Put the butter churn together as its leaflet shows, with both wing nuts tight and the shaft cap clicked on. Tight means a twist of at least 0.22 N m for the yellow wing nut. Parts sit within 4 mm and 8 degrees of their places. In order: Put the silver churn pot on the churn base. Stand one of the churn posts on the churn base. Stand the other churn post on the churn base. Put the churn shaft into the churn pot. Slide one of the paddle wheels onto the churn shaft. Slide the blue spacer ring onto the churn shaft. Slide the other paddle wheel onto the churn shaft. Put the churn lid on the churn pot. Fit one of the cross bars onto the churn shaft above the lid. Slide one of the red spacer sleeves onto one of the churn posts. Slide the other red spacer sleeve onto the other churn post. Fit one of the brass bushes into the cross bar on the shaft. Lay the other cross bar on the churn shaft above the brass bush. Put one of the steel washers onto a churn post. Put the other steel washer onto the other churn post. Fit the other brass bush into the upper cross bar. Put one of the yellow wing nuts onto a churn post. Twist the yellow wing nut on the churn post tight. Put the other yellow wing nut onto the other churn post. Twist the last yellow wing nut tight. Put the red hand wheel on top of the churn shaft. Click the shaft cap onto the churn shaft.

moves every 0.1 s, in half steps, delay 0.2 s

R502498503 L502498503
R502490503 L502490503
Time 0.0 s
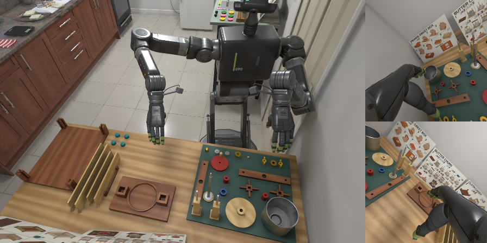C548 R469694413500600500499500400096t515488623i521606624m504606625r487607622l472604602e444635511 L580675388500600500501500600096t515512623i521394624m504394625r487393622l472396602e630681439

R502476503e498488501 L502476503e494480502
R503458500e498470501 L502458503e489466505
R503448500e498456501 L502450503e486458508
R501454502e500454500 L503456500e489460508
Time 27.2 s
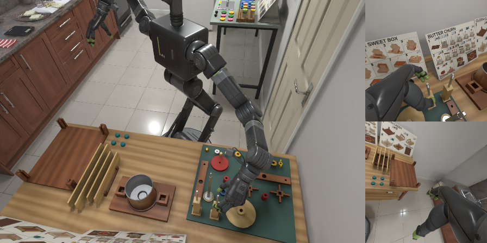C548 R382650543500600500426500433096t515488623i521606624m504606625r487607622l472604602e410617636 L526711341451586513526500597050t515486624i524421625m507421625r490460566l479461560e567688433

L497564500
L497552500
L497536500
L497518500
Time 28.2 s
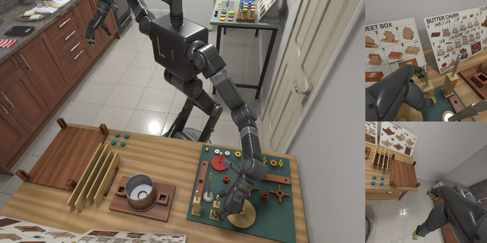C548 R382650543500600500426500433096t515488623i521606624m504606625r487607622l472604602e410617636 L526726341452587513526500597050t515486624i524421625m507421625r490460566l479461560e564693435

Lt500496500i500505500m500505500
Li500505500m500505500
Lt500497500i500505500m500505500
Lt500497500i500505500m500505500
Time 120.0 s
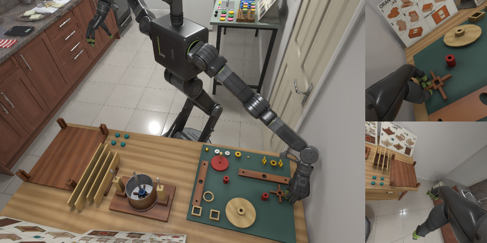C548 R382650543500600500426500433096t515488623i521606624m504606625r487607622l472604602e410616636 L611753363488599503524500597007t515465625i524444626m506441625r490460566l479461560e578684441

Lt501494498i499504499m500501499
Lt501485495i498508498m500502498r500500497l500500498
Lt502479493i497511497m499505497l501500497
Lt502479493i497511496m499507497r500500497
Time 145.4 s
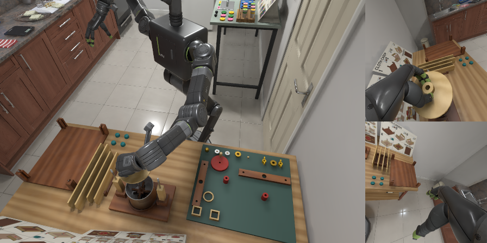C548 R382650542500600500426500433096t515488623i521606624m504606625r487607622l472604602e410617636 L445684364502595531600499495025t515474624i524434625m507434625r490457556l478458551e502662408

hold
hold
hold
hold
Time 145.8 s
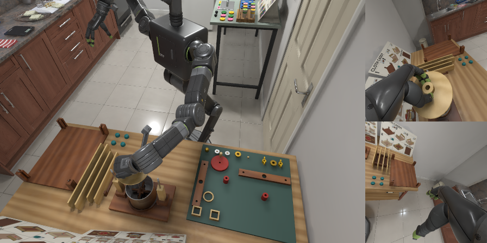C548 R382650542500600500426500433096t515488623i521606624m504606625r487607622l472604602e410617636 L444685364502595531600499495025t515474624i524434625m507434625r490457556l478458551e502663408

L503498500
L504498502
hold
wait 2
L501500502498500501500
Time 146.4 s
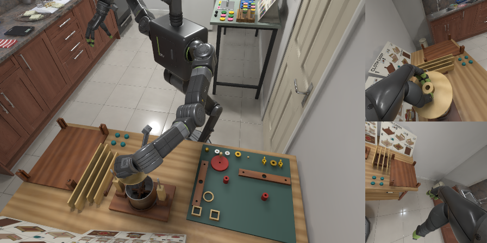C548 R382650542500600500426500433096t515488623i521606624m504606625r487607622l472604602e410617636 L444685364502595531600499495025t515474624i524434625m507434625r490457556l478458551e502663408

L501504502495500503500
L501508502495500503500
L501510502494500502500
L500510500
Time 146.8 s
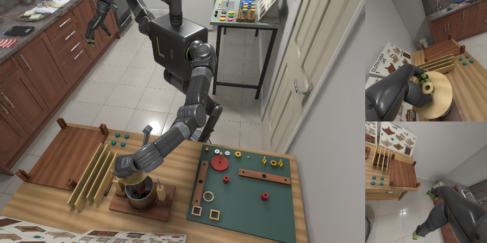C548 R382650542500600500426500433096t515488623i521606624m504606625r487607622l472604602e410617636 L444686364501596529600501495025t515474624i524434625m507434625r490457556l478458551e504665408

L500510500
L500510500
L500510503
L500510503
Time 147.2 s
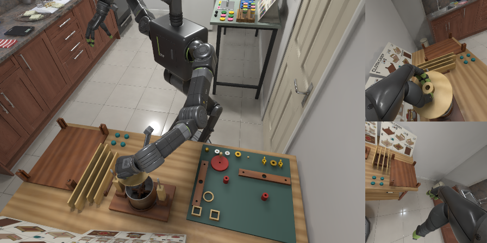C548 R382650542500600500426500433096t515488623i521606624m504606625r487607622l472604602e410617636 L444689364501596527600501495025t515474624i524434625m507434625r490457556l478458551e504667408

L501510502
L500510500
L500510500
L500510500
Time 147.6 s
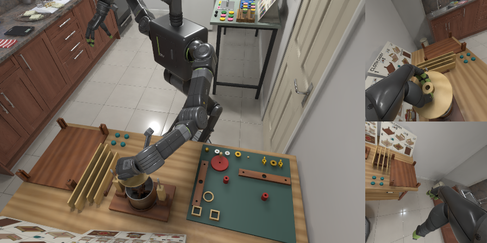C548 R382650542500600500426500433096t515488623i521606624m504606625r487607622l472604602e410617636 L444691364501596527600501495025t515474624i524434625m507434625r490457556l478458551e505669409

L500512500
L500512500
L501512502
L501510502
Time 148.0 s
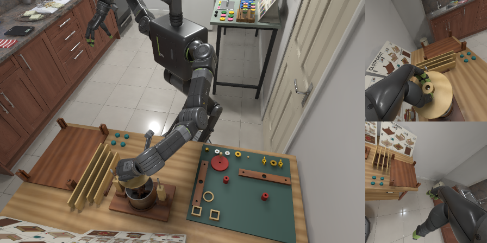C548 R382650542500600500426500433096t515488623i521606624m504606625r487607622l472604602e410617636 L444694364501596527600501495025t515474624i524434625m507434625r490457556l478458551e505670409

L501510502498500501500
L502506499
hold
hold
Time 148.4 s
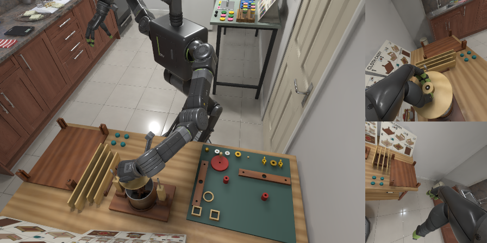C548 R382650542500600500426500433096t515488623i521606624m504606625r487607622l472604602e410617636 L444696364500596527600501495025t515474624i524434625m507434625r490457556l478458551e505671410

hold
L501512502
L498528501
L498544501
L498548501
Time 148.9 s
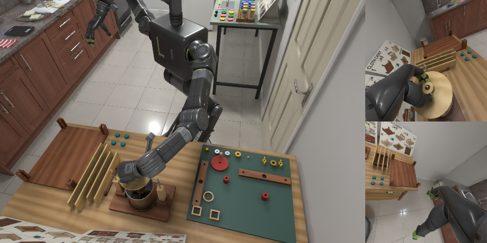C548 R382650542500600500426500433096t515488623i521606624m504606625r487607622l472604602e410617636 L444700364500596527600501495025t515474624i524434625m507434625r490457556l478458551e506673410

L500550500
L500552500
L500550500
L500550500
